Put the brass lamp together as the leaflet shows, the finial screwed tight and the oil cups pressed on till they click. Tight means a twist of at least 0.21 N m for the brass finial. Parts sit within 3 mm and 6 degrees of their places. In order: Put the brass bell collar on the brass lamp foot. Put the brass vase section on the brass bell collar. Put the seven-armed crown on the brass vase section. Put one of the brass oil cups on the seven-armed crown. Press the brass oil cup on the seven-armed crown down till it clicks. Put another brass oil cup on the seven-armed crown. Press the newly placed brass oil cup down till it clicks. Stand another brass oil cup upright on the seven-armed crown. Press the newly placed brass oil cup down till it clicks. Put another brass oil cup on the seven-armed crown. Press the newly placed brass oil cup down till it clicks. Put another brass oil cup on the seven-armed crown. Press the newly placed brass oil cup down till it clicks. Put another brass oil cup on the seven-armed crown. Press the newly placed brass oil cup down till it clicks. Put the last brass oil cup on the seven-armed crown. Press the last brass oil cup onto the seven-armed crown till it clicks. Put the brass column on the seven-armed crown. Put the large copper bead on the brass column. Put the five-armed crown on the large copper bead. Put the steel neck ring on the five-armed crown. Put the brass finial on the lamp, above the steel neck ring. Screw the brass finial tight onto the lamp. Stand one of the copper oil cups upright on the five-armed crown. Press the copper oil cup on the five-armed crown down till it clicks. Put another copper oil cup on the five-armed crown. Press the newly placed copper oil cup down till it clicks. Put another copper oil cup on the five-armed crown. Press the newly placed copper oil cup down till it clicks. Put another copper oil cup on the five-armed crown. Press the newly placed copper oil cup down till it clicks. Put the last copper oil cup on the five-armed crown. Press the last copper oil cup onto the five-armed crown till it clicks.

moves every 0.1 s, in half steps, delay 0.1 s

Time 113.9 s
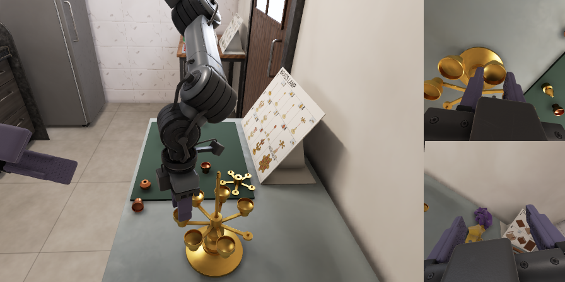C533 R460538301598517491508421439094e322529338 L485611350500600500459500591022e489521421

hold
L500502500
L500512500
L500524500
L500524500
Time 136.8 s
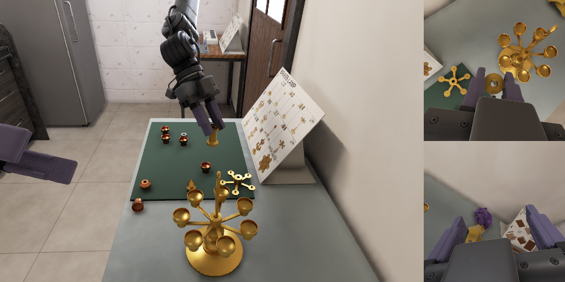C533 R460539301598517491508421439094e322528338 L504578380545577454428500431029e483500490

L509454402
L509454402
L510456405
L508462413
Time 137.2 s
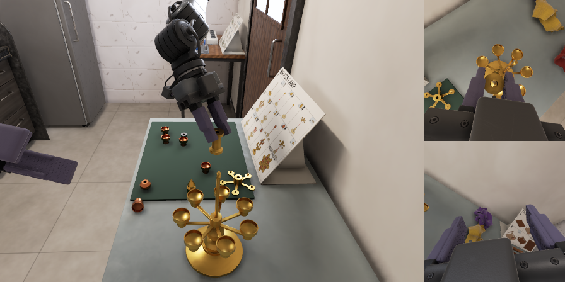C533 R460539301598517491508421439094e322528338 L505569361545577454428500431029e487512474

L507468426e507540426
L504482451
L504492473
L501500489
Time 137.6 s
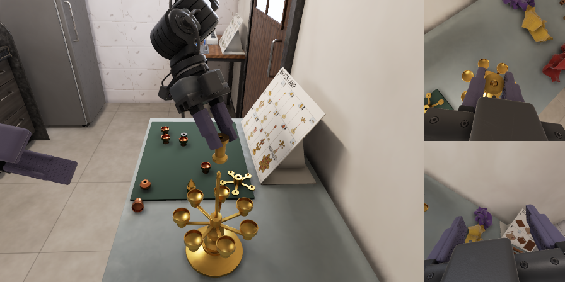C533 R460538301598517491508421439094e322528338 L506565349545577454428500431029e488518462

hold
hold
hold
L499518502
L499536502
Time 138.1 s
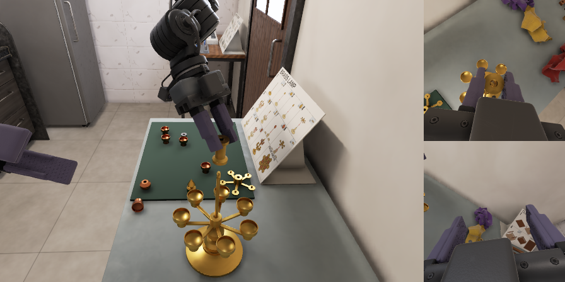C533 R460538301598517491508421439094e322528338 L506566348544577454428500431029e488518462

L499534502
L500524500
L499520502
L499514502
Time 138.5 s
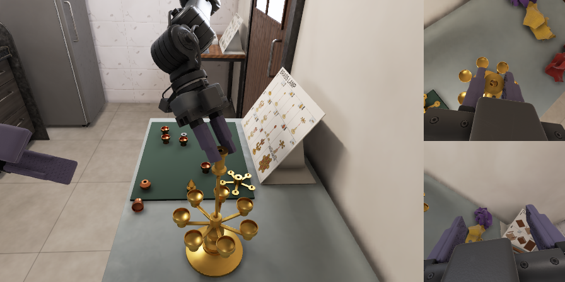C533 R460538301598517491508421439094e322528338 L506572348545577454428500431029e489517463

hold
hold
hold
L500526500
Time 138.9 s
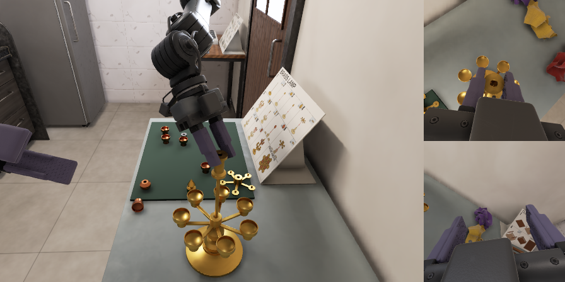C533 R460539301598517491508421439094e322528338 L506574349545577454428500431029e489517463

L500554500
L498572499e504504487
L500580500
L500580500
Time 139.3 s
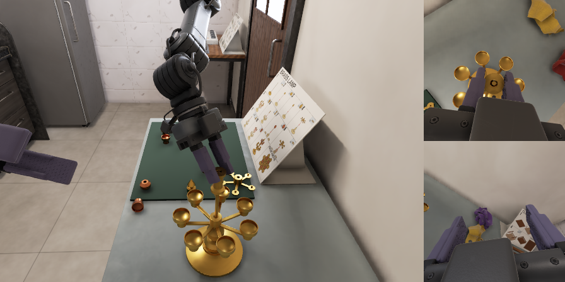C533 R460539301598517491508421439094e322529338 L506589348545577454428500431029e489518460

L499576502
L499560502
L499542502
L500526500
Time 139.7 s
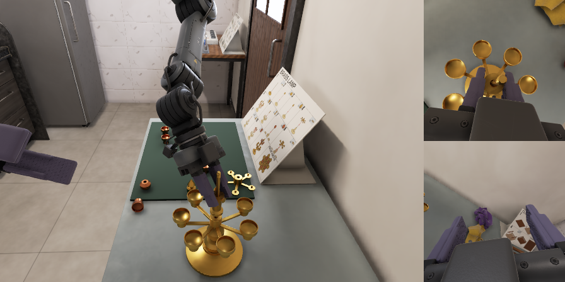C533 R460538301598517491508421439094e322529338 L506603349545577454428500431029e486522456

L500518500500500500511
L500508500
hold
hold
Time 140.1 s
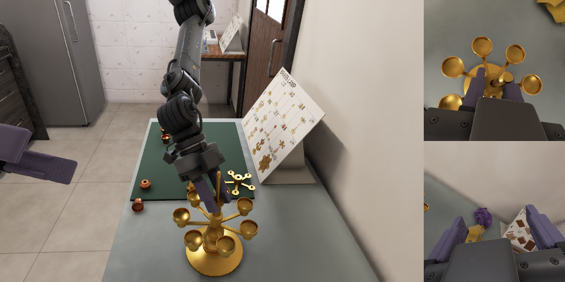C533 R460538301598517491508421439094e322529338 L506605349545577454428500431040e485523455

hold
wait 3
L487492514e506490512
L473484529
L468490535
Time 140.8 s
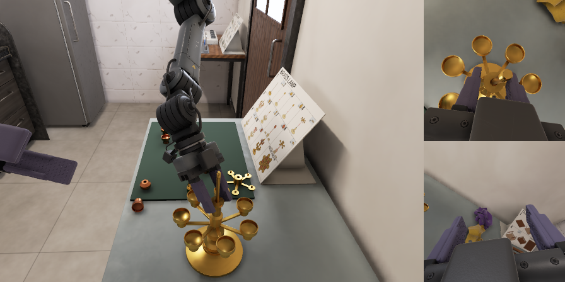C533 R460538301598517491508421439094e322528338 L504604351545577454428500431040e486521458

L462502537500500500511
L450516549
L437526563
L431528571e480500533
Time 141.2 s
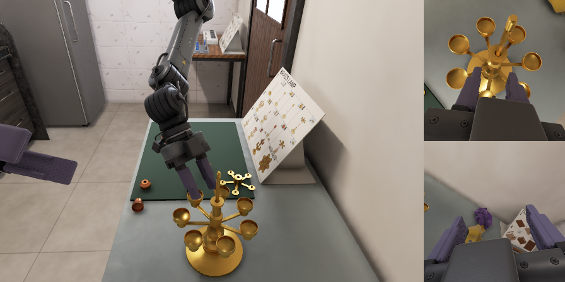C533 R460538301598517491508421439094e322528338 L494605361544577454428500431040e483521465

L429528570e480502528
L429530570e472506526
L426534571e466510526
L429534570e465512523
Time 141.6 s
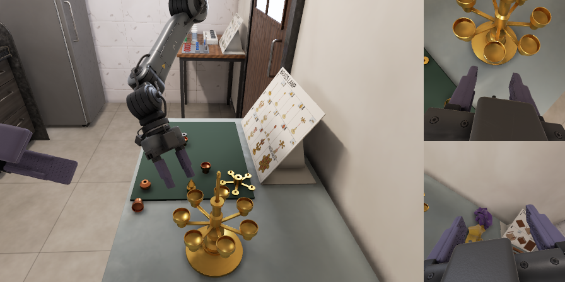C533 R460538301598517491508421439094e322528338 L478611377544577454428500431051e477522472

L430534568e462514519
L428534568e458514518
L424536566e457516515
L425536564
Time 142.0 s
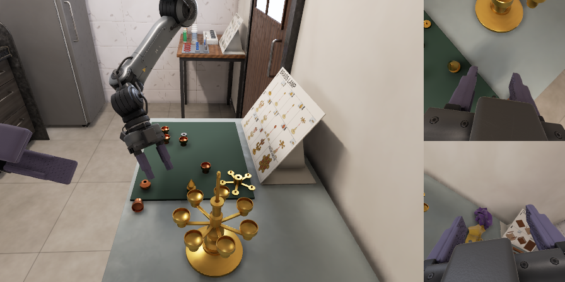C533 R460538301598517491508421439094e322528338 L462619393544577454428500431051e468525476

L429536561
L436534556
L448530544
L469524527
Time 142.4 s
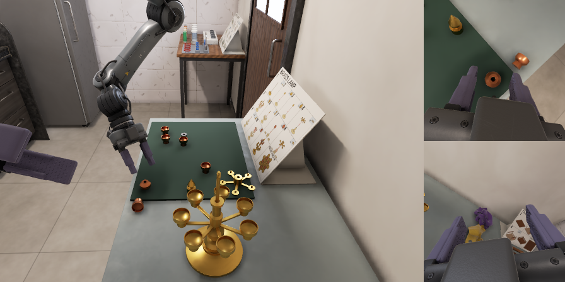C533 R460539301598517491508421439094e322529338 L446628407545577454428500431051e458528478

L488516512
L497508501
Le505502494
hold
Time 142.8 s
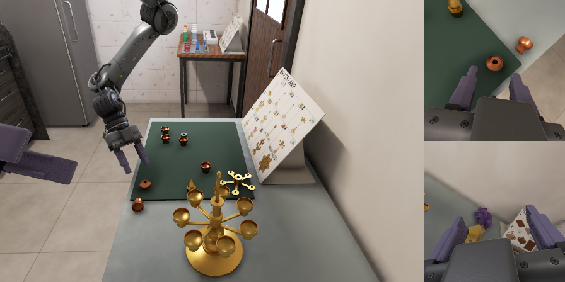C533 R460538301598517491508421439094e322529338 L444630408545577454428500431051e456529477

L502500501
hold
hold
L512516488
L525532476
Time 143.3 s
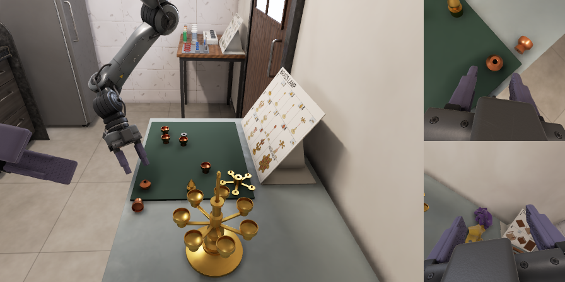C533 R460539301598517491508421439094e322529338 L444630408544577454428500431051e457530476

L531540468500502500500
L528542469
L521532479
L512518488
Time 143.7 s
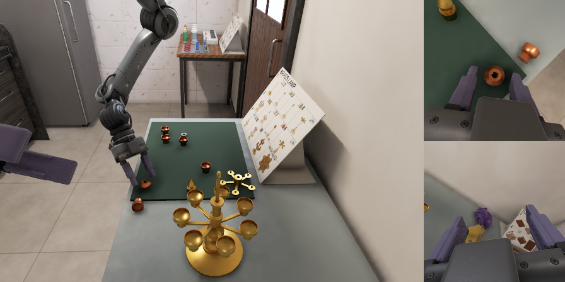C533 R460538301598517491508421439094e322529338 L451639401545576453428500431051e457533471

L504508495
hold
hold
L499500502500500500471
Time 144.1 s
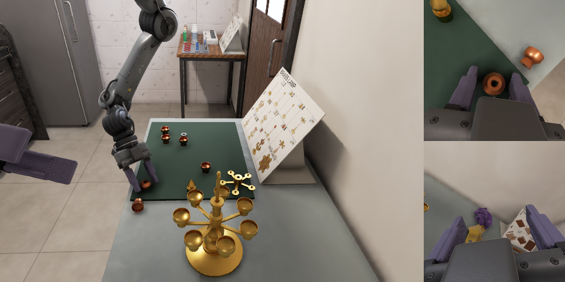C533 R460538301598517491508421439094e322529338 L452641400544577453428500431051e457533470

hold
L500500500
hold
hold
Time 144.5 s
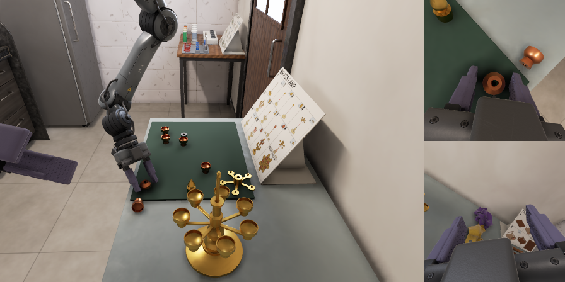C533 R460538301598517491508421439094e322529338 L452641400544577453428500431038e457533470

hold
hold
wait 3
L504486497
L508470493
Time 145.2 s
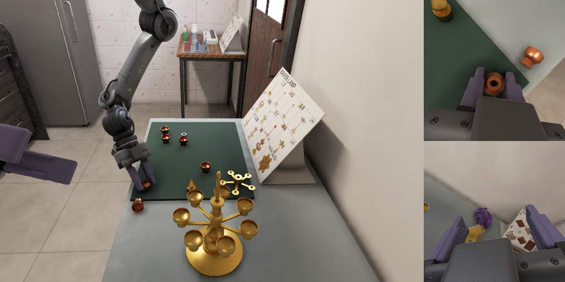C533 R460539301598517491508421439094e322529338 L452641400544577453427500431032e457533470

L522454477e534484507
L537442464
L549434453
L551432449
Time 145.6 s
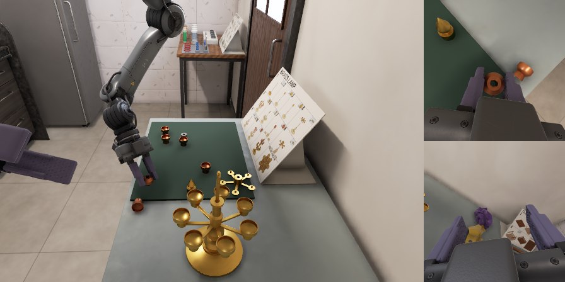C533 R460538301598517491508421439094e322529338 L459627393544577454428500431032e465528472

L552430447500500500500
L554430446e544478497
L554430448e543478494
L554430446e538478494
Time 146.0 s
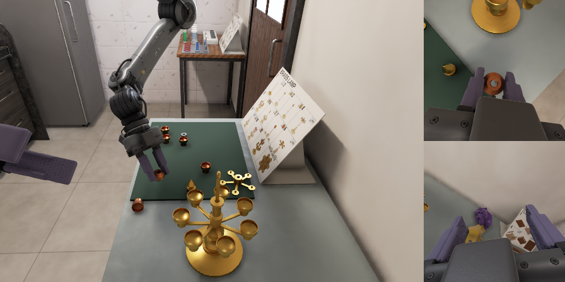C533 R460539301598517491508421439094e322529338 L469614382544577454428500431032e475523472

L553430445e537478493
L554432446e535478492
L555432449e533478491
L555432449
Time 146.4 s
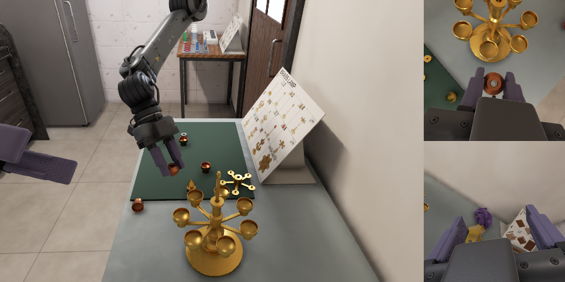C533 R460538301598517491508421439094e322528338 L483597369544577454428500431032e483518471

L558432448
L558434448
L558434448
L557436450
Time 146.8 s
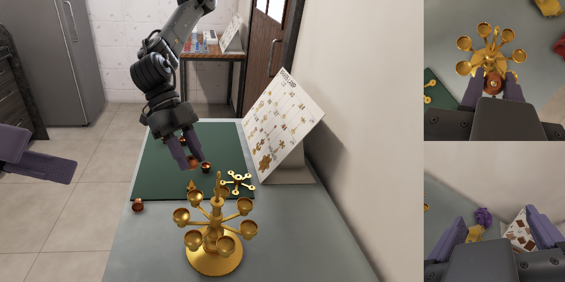C533 R460539301598517491508421439094e322528338 L494584359544577454428500431032e487516468

L552444456
L541456464e503510475
L527474475
L516488485
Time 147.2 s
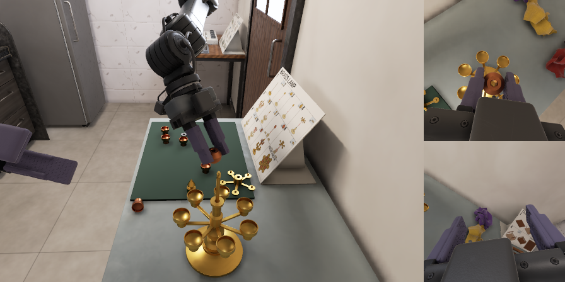C533 R460539301598517491508421439094e322529338 L504572350544577453428500431032e488518464

hold
L501500498
hold
hold
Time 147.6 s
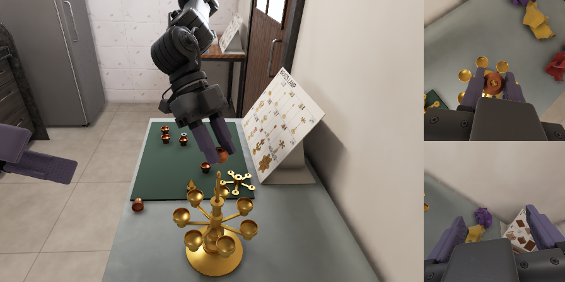C533 R460538301598517491508421439094e322529338 L506572348544577454428500431032e488518463

L499516502
L499532502
L500534500
L500526500
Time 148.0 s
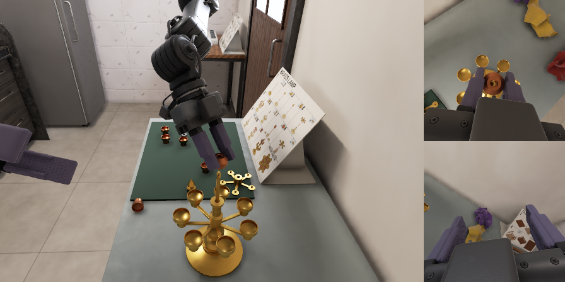C533 R460539301598517491508421439094e322529338 L506577348544577454428500431032e488518462

L500518500
L500512500
L500506500
L499502502
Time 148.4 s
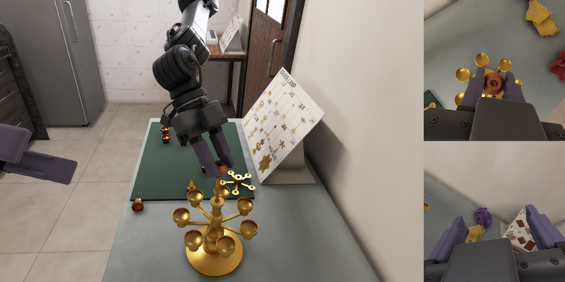C533 R460538301598517491508421439094e322529338 L506580348544577453428500431032e488518462

hold
hold
L500522500
L500548500
L498560499e499506484
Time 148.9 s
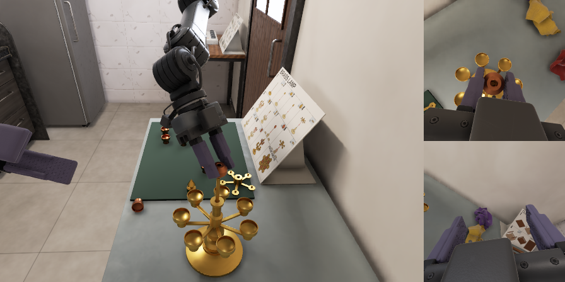C533 R460539301598517491508421439094e322529338 L506584349544577454428500431032e487519461

L500562500e499508484
L500550500
L499536502
L499522502
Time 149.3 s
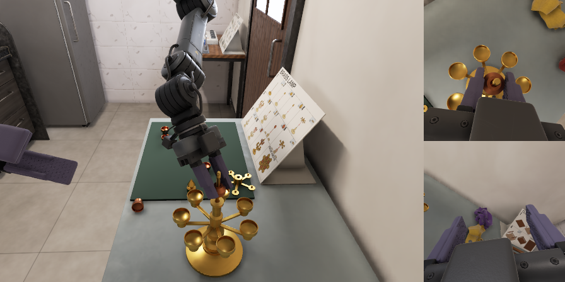C533 R460539301598517491508421439094e322529338 L506596348544577454428500431032e486521458

L500516500500500500512
hold
L500502500
hold
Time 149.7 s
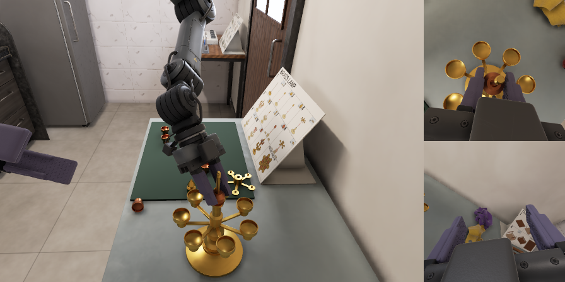C533 R460538301598517491508421439094e322529338 L506599348544577453428500431036e486522457

hold
hold
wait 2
L484490515
L472482531500500500503
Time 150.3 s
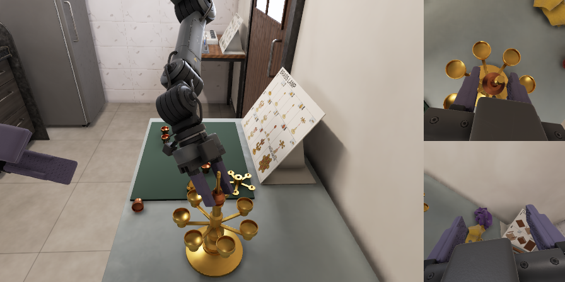C533 R460538301598517491508421439094e322529338 L503598351544577453428500431044e486522459

L472488544
L484496552
L494510573e502472552
L504524593e499464562
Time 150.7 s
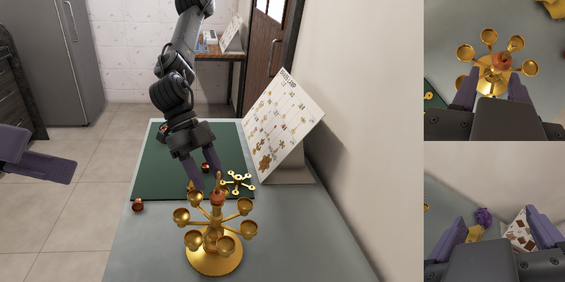C533 R460539301598517491508421439094e322529338 L501598365544577454428500431047e485517469

L512532601e495464562
L514536600
L517538599
L520540598
